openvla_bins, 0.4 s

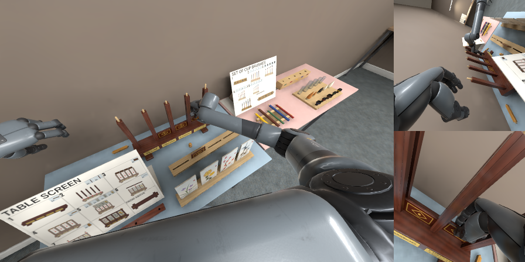R -12 -96 799, -3 55 84, -46 -75 47, 0, tips 16 39 124, 24 54 125, 6 55 124, -14 43 56. L -417 25 376, -22 4 98, -72 67 -19, 44, tips 16 -16 123, 26 -77 125, 6 -77 125, -13 -41 67. Base. Head -12 55. Camera 722, 0 -57 -82

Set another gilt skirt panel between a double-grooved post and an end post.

128 137 140 128 128 128 1 122 100 141 130 146 136 128 140 134 128 128 128 128 128 128 128 128 128 119 128 128 128 128 128 128 128 128 128 128 128 128 128 128 128 128 128
